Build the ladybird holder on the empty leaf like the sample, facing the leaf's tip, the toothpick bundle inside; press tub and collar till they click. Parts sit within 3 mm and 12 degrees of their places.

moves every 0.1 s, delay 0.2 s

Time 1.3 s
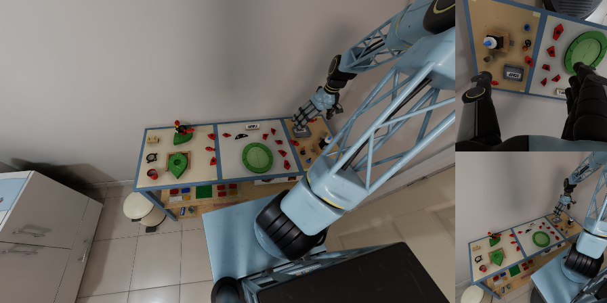C556 R609665404500600500403500475152t500408676i530590678m500590678r470590678e588522318

hold
Ri500503499r500503499
Ri500513494r500513494
Ri500520490r500520490
Ri500528482r500528482
Ri500522485r500522485
Ri500515489r500515489
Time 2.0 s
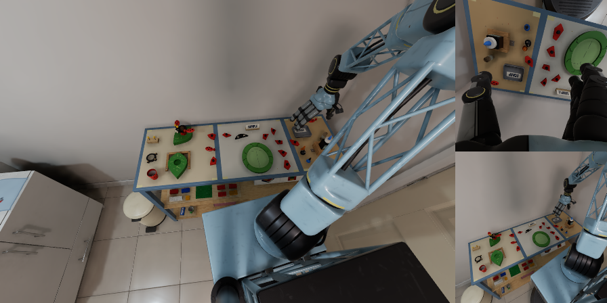C556 R609665404500600500403500475152t500408676i530605671m500590678r470605671e588521318

Ri500507494r500507494
hold
Ri500501499r500501499
R492501498t500504500m500497500
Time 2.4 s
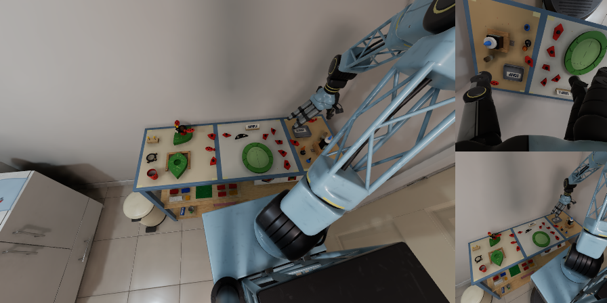C556 R609665404500600500403500475152t500407676i530623659m500590678r470623659e588521318

R479504495t500507500m500493500
R463506491t500510500m500490500
R451509488500501500500t500511500m500490500
R444510486500502500500t500510499m500490499
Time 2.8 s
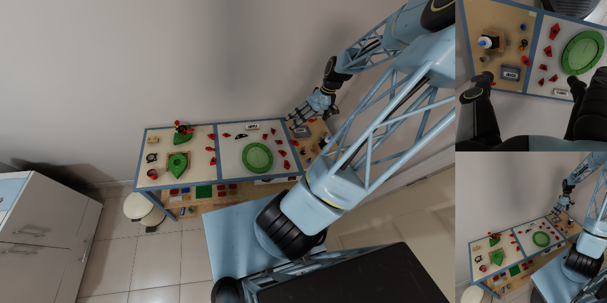C556 R603666403500600500403500475149t500412676i530622659m500585679r470622659e587521318

R441511486500502500500t500508499m500490499
R439511486500502500500t500507499m500489499
R439511486500502501500t500506500m500489500
R439511485500502501500t500506500m500489500
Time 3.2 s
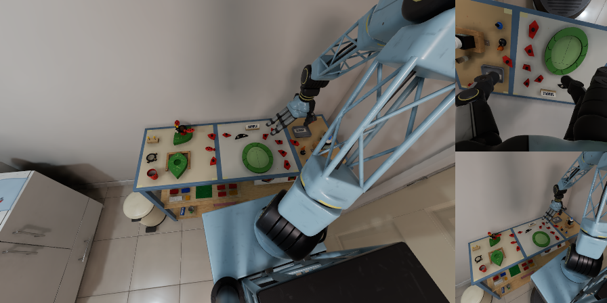C556 R580671397501600500403501477124t500424676i530622659m500571678r470622659e577517318

R440511485500502501500t500507500m500489500
R439511485500502501500t500508500m500489500
R439511486499502501500t500509500m500489500
R439511486499502501500t500509500m500488500
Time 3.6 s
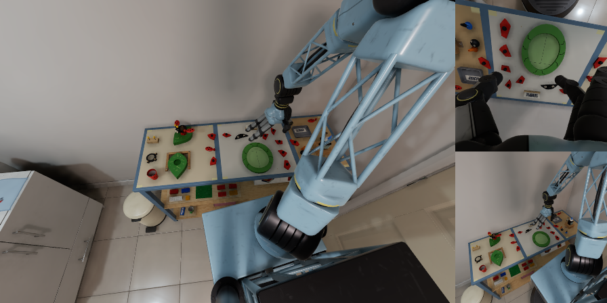C556 R554675391500600501402501481104t500431676i530623659m500558678r470623659e566515320

R439512486500502501500t500509500m500488500
R441511486500502501500t500509500m500495500
R443511486500502501500t500509500m500495500e478504513
R445510487500502500500t500509500e479505514
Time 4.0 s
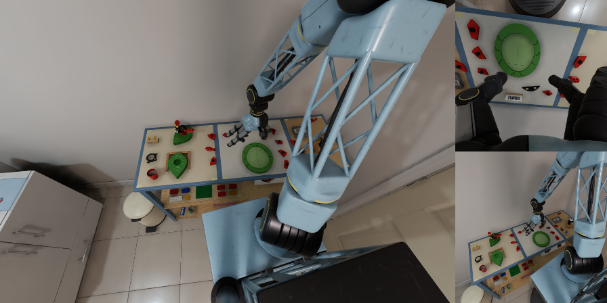C556 R528680385500600500401500484081t500440676i530623659m500545678r470623659e554515325

R445510487500502501500t500509500e475506514
R444510487500502501500t500510500e471506513
R445510487500502501500t500505500i500501499m500490499r500501499
R445510487500502501500t500501500i500502498m500500501r500502498
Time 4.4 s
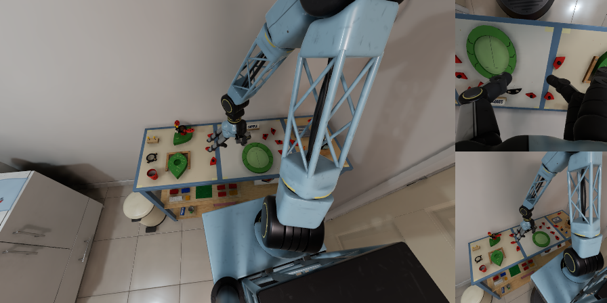C556 R504685379500600500401500487069t500450676i530623659m500542678r470623659e543517330

R444511486500502501500t500502500
R442511486500502500500t500503500i500504497m500505501r500504497
R441511486500502500500m500502500
R441511486500502501500i500502498r500502498
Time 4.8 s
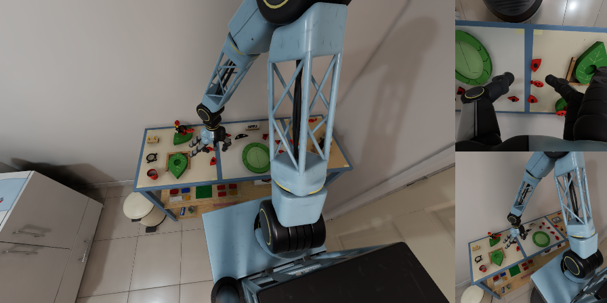C556 R480689373500600500400500491063t500454676i530622660m500540679r470622660e529521335

R440511485500502501500i500501499r500501499
R439511486500502501500
R439511485500502501500
R440511485500502501500
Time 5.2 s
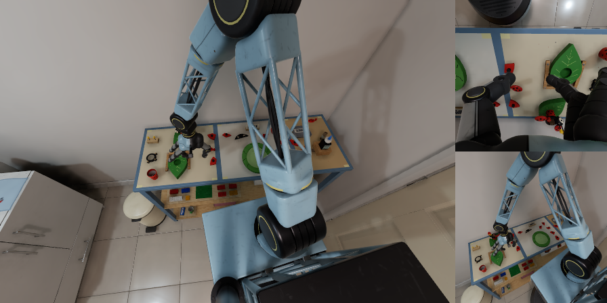C556 R455694367501600500400501494062t500456676i530625657m500541678r470625657e511526338

R440511486501502501500
R439512486501502500500
R439512485500502501500
R440512485500502501500
